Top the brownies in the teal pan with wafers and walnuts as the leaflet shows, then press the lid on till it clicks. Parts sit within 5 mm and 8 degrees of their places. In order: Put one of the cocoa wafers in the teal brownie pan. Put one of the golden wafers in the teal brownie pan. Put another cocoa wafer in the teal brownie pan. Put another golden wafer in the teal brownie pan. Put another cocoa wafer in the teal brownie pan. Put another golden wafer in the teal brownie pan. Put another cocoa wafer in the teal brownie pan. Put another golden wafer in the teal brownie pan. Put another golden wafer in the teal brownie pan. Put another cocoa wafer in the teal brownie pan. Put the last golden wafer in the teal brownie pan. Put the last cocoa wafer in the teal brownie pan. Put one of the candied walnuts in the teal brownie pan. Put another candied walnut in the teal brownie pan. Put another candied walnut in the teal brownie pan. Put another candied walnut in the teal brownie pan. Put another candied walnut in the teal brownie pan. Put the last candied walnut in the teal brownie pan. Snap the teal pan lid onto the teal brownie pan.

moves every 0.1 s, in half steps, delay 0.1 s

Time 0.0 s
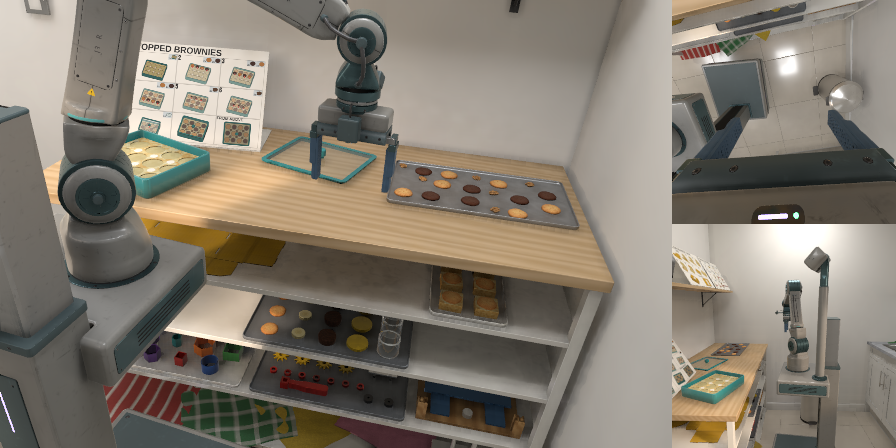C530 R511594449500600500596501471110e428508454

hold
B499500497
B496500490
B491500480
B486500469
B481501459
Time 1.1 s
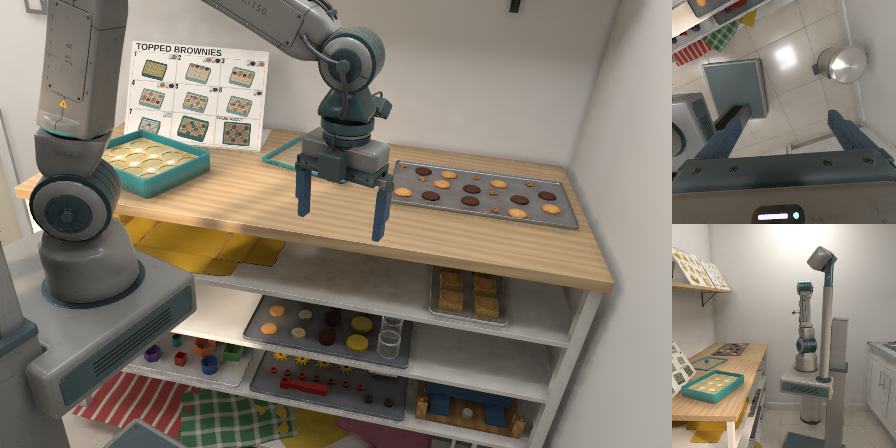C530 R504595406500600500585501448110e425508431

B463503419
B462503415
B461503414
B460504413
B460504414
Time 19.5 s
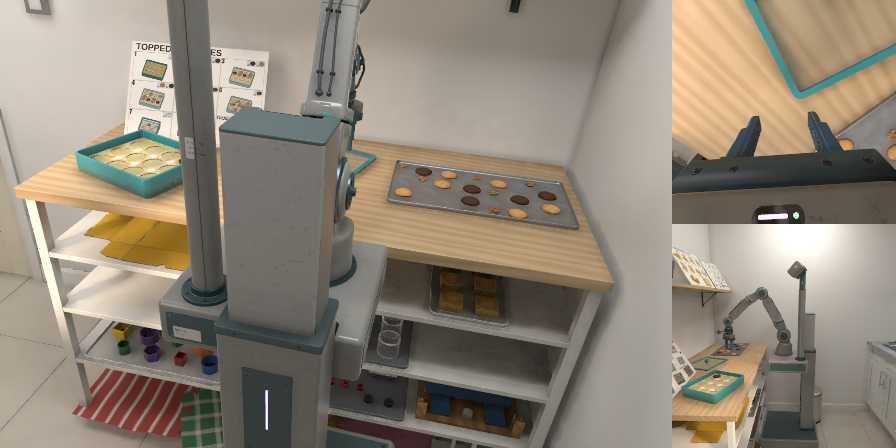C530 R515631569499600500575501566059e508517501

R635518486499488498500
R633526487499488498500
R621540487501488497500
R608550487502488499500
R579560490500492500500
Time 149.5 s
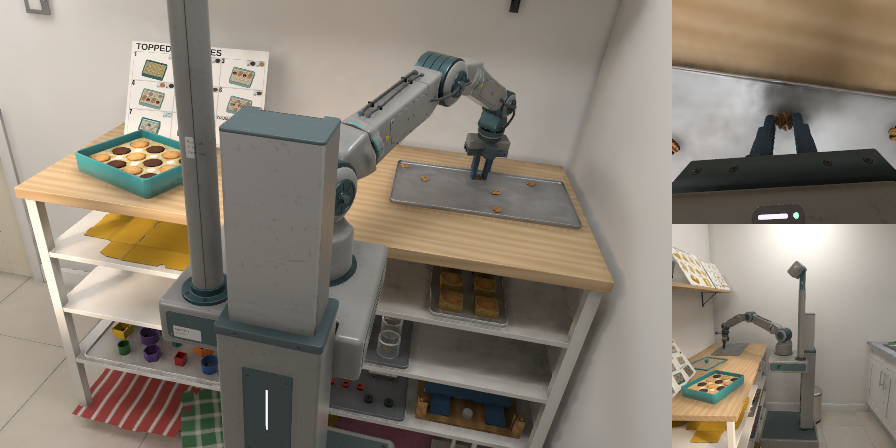C530 R611654595499599512600500504022e557569524

R494454501
R475426500500498500500
R449418499500494500500
R415422500500490500500
R387438500500488500500
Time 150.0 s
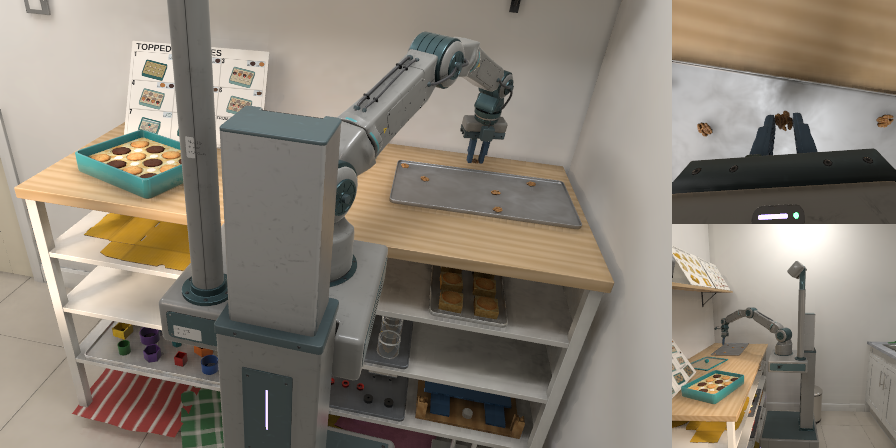C530 R601638595499599513600500508022e550554521

R368456499498486501500
R362468500498484501500
R361482498498482501500
R360488501500482500500
R361494498500482500500
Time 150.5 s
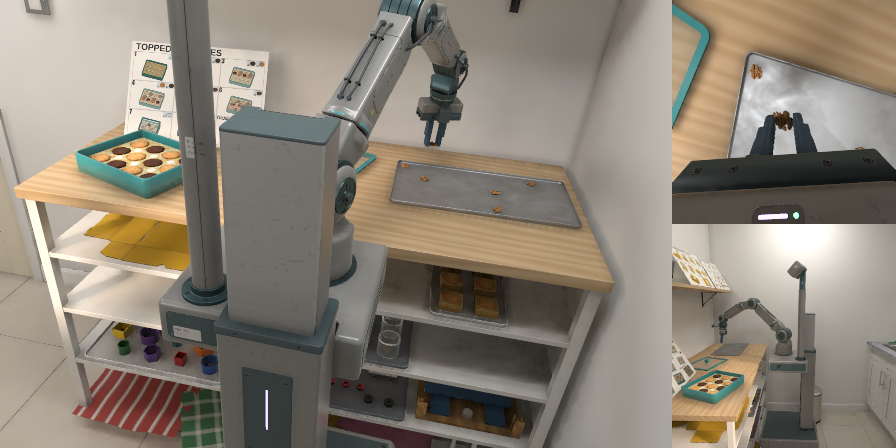C530 R570631594498599512598500520022e536538517

R359496499500484500500
R359500499498484501500
R360500501498484501500
R362500500500482500500
R361500498500482500500
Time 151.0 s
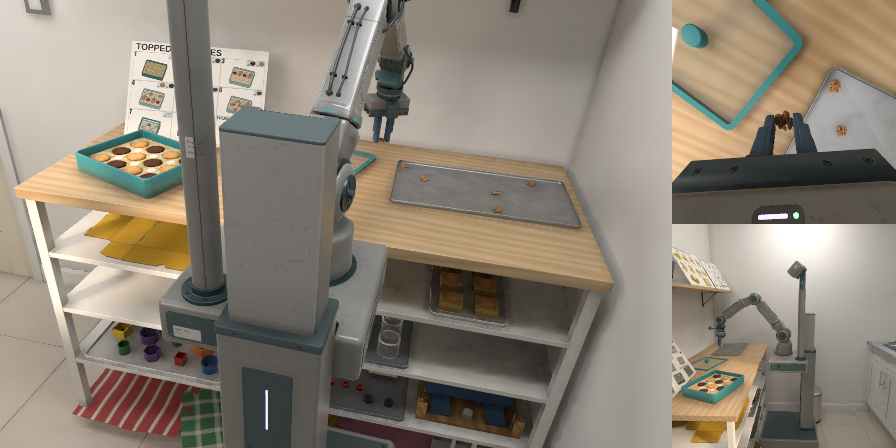C530 R535630594496599511594500534022e521528515

R359498499500482500500
R359500499498484501500
R359500499499484503500
R361500498501482502500
R361500498500482500500
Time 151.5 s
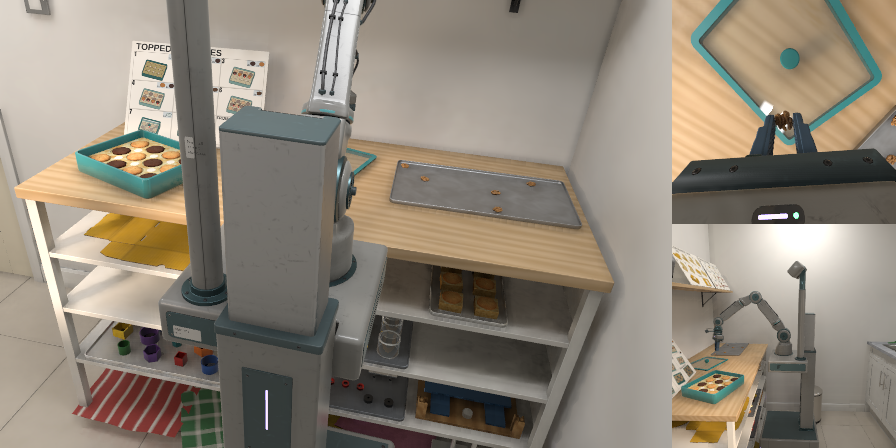C530 R496630594494599511587500550022e504525514

R359500499500482500500
R359502499500484500500
R359500499500484500500
R361500498500482500500
R359500499501482502500
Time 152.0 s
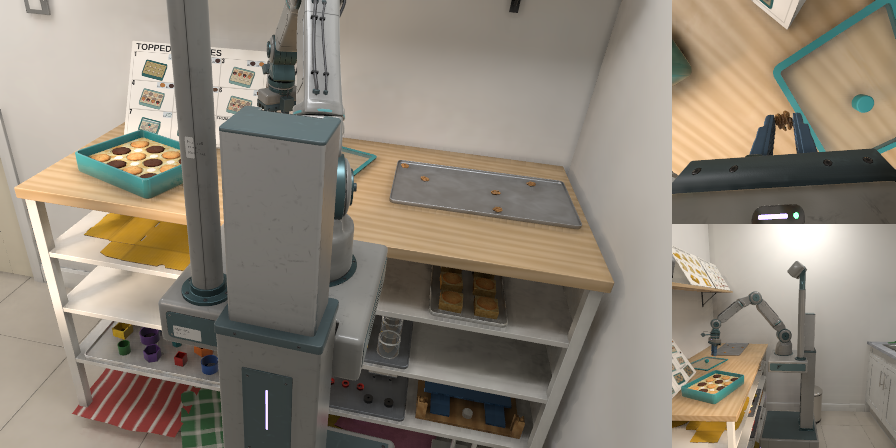C530 R460630593493599509578499562022e490527517

R359502499501482502500
R361500498500484500500
R361500498500484500500
R361500498500484500500
R361502498501482502500
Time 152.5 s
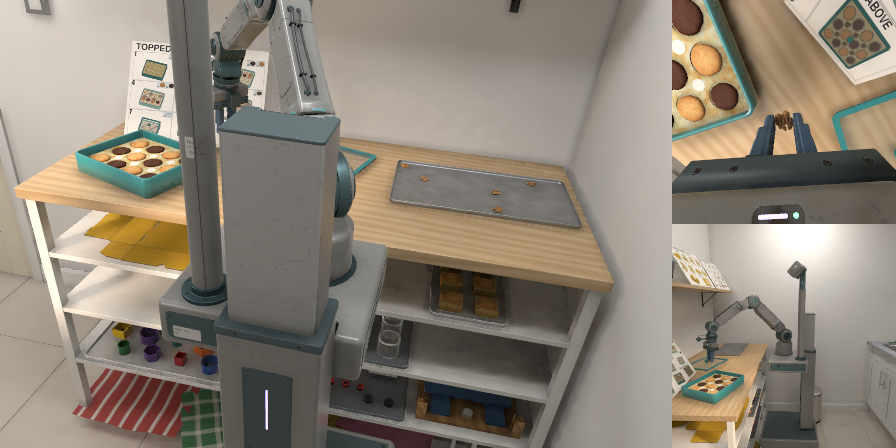C530 R425630593492599508568499573022e473536522

R361502498501482502500
R361504498501482502500
R362506500500484500500
R367510500500486500500
R375516499500486500500
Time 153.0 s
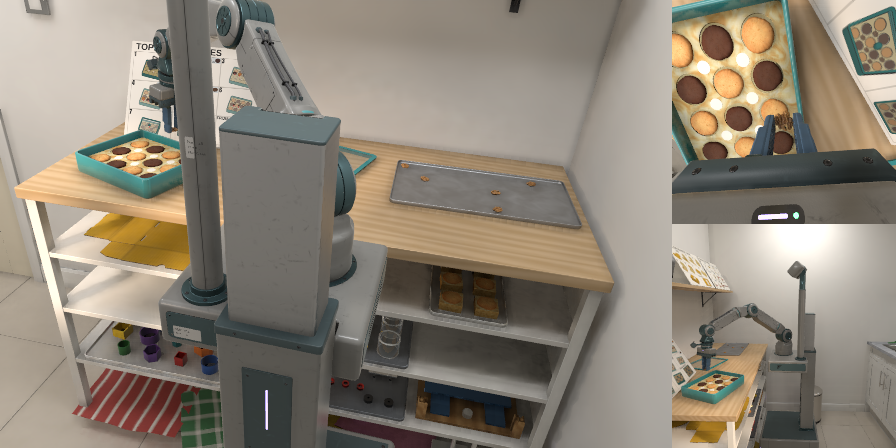C530 R393631593491599507558500582022e458549526

R395522497501488502500
R418528498501492502500
R450532501
R473532501
R491520500
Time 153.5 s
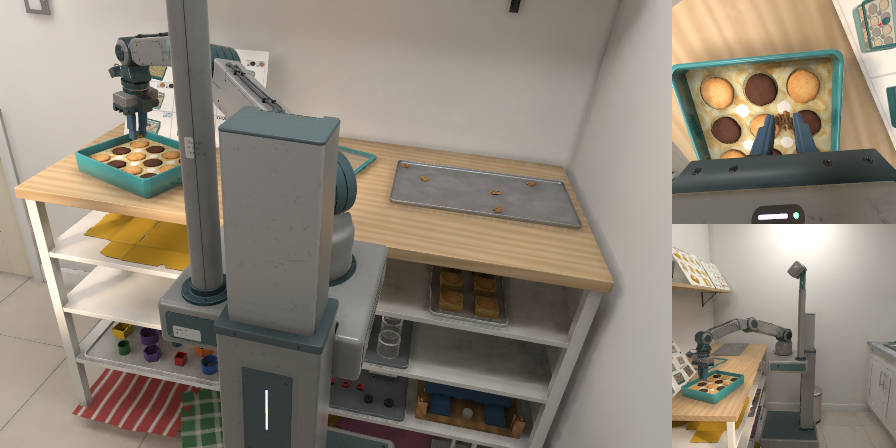C530 R371639593490599506551500586022e440574528

hold
hold
hold
R500500500
R499506503
R500518504500498500500
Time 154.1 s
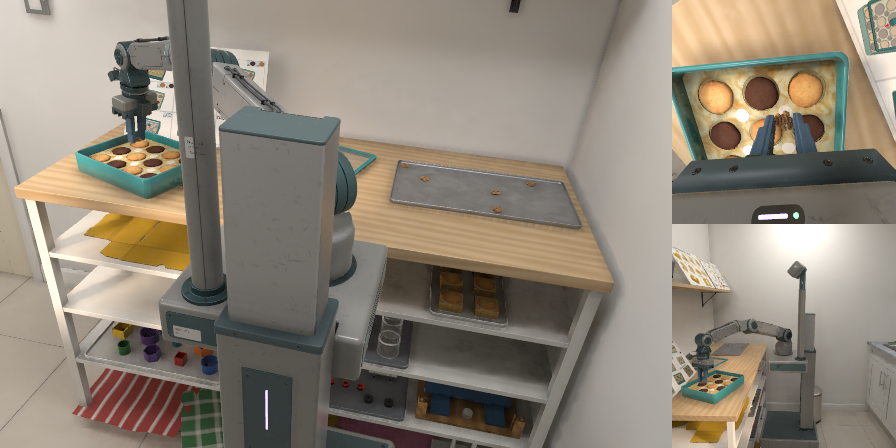C530 R371639593490599506552500586022e439575528

R500526504
R499526503
R500520500
R500514500
hold
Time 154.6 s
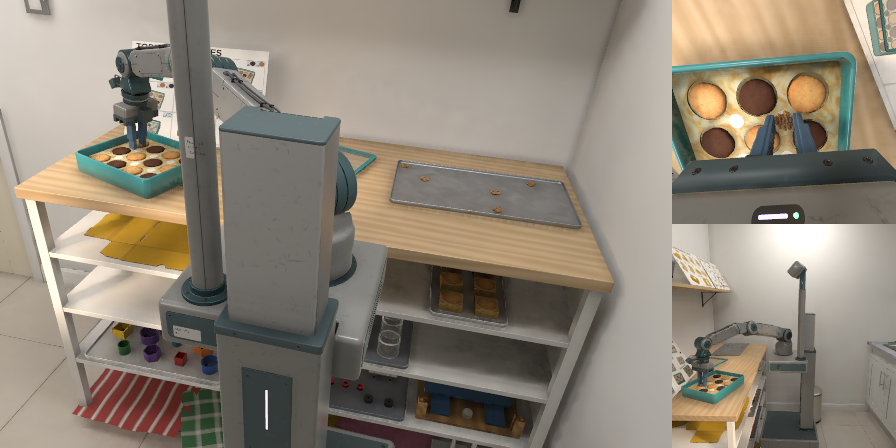C530 R371645593490599506551500586022e439577528

R502502499
R500500500500500500514
R500500500500500500505
hold
hold
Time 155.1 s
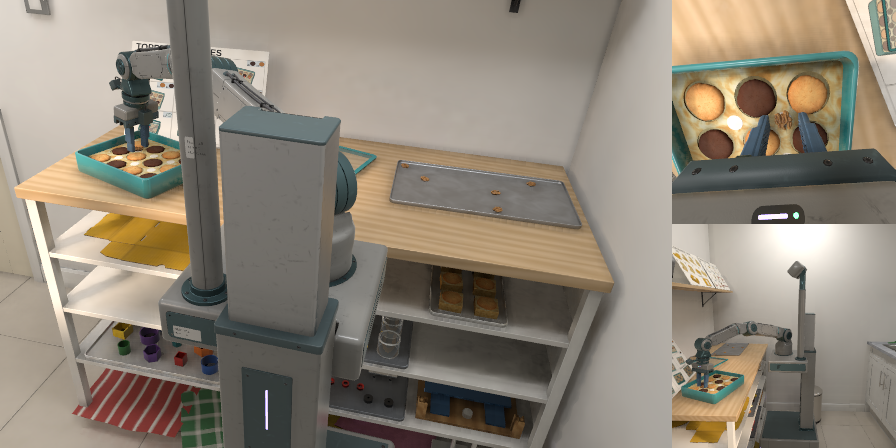C530 R371646593490599506551500586029e439578529

hold
hold
R502478499
R506456499
R528436500
R557436500
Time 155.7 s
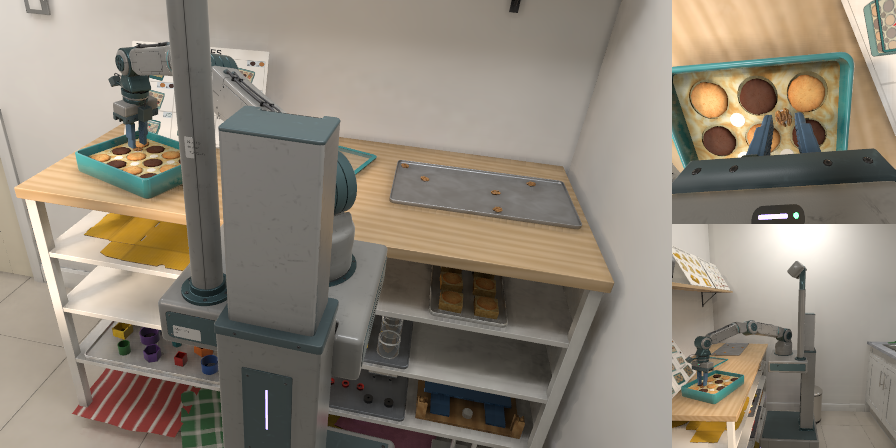C530 R371640593490599506551500586027e441572528

R594446500500508500500
R620464496499516498510
R633480496499528498500
R636490496497536499500
R638494495497544499500
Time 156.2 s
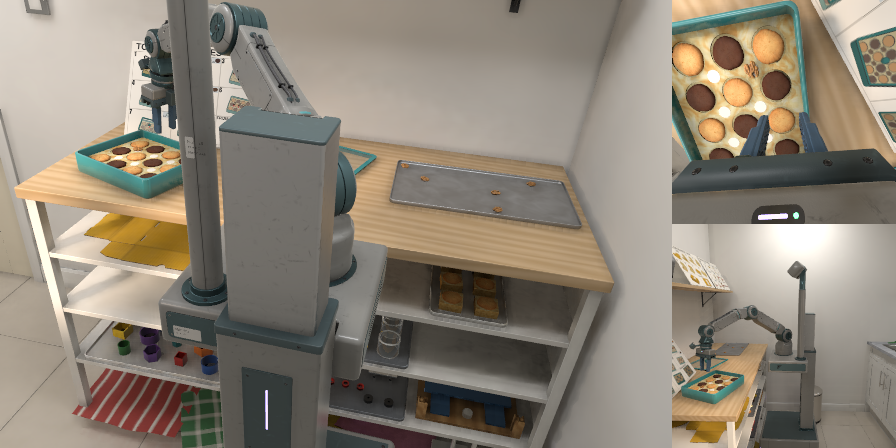C530 R395631593491599507560499580037e456549526

R639498497496548498500
R636498496496550498500
R636500496496550498500
R638498495496550498500
R638500496496550498500
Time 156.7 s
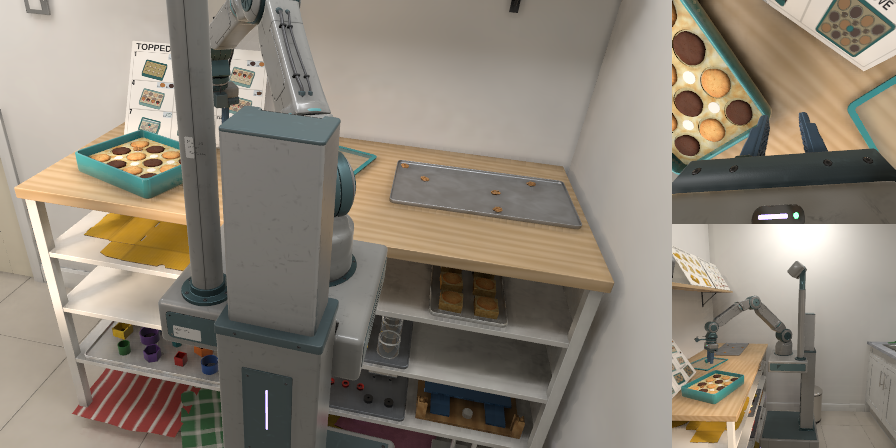C530 R429630592495600508587500549037e472534520

R636500496497550499500
R638500495497550499500
R639498497497550499500
R638498496497550499500
R636500496497550499500
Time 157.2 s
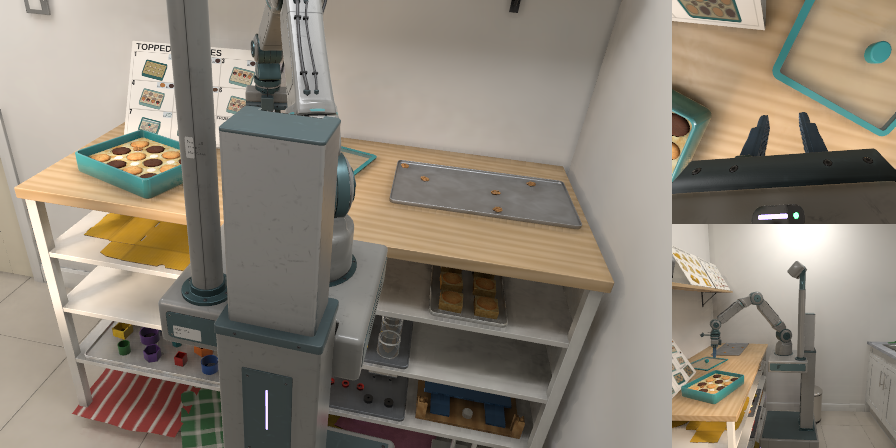C530 R468630591499600507600501502037e487526514

R636500496497550499500
R636500496497550499500
R636500496497548499500
R635500495497550499500
R637500494498550501500
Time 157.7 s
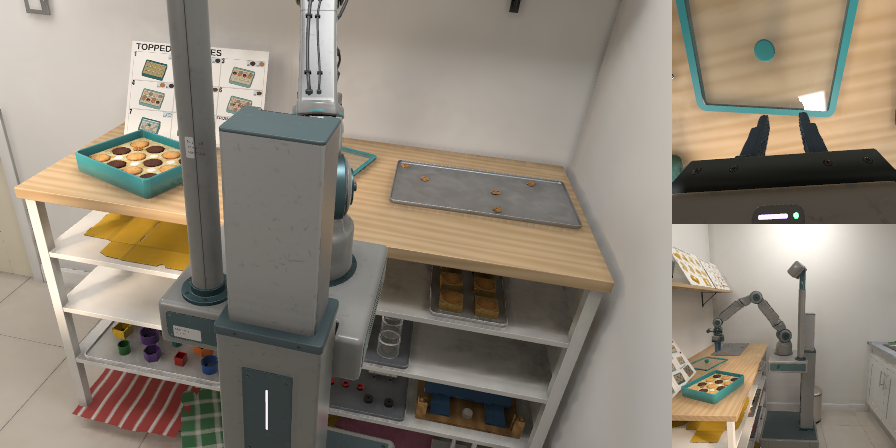C530 R499630590501600505593500463037e495524514

R636502496498550501500
R638504496498550501500
R636508496497550502500
R635510495498550501500
R633518496498550501500
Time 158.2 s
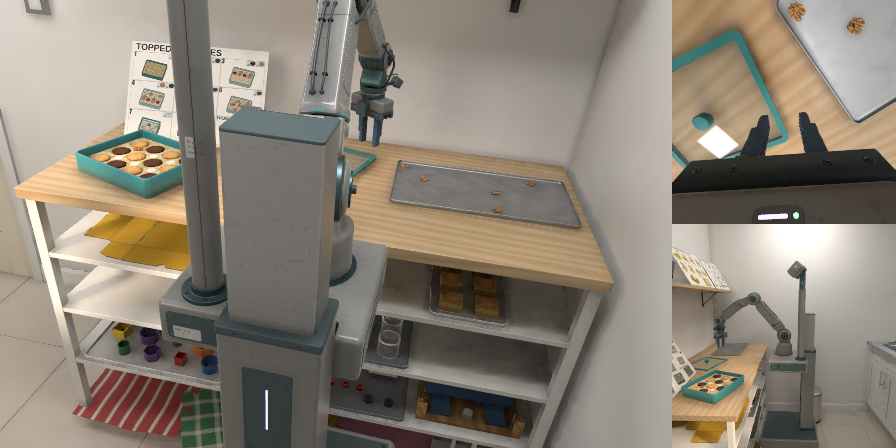C530 R537631589501600501565500424037e509529519

R630526493498550501500
R620540496499546503500
R605550495501540502500
R579560497500532500500
R550562499500524500500
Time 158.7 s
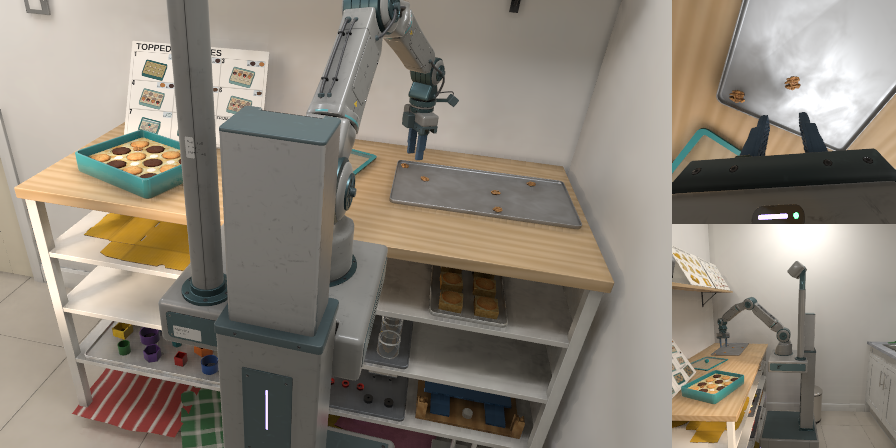C530 R567640588500600500530500404037e523541527

R523554501
R511542499
R502522499
hold
hold
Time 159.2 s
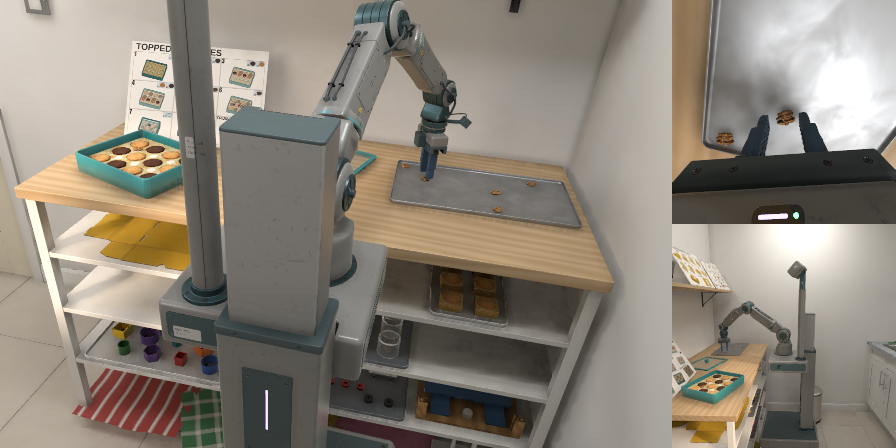C530 R572651588500600500522500402037e526546530

R499500498
R499502498500502500500
R498504497500504500500
R497506495500504500500
R497510495
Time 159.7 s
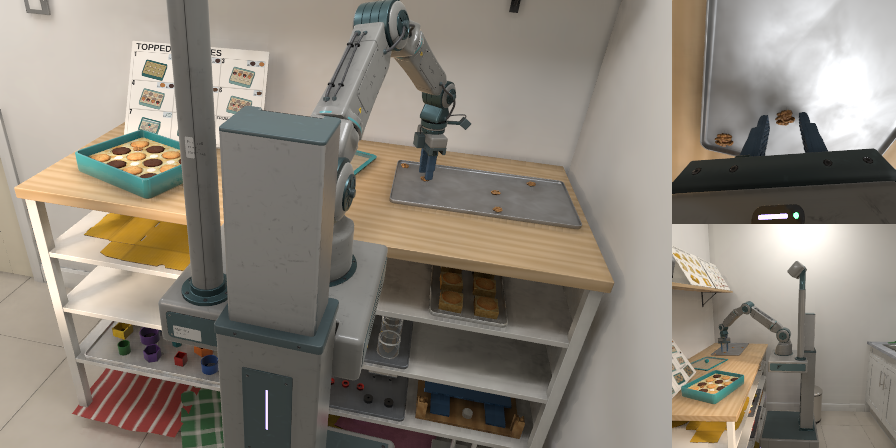C530 R571652587500600500520500402037e525546530

R499514498500502500500
R500514500
R500510500
Re491504505
hold
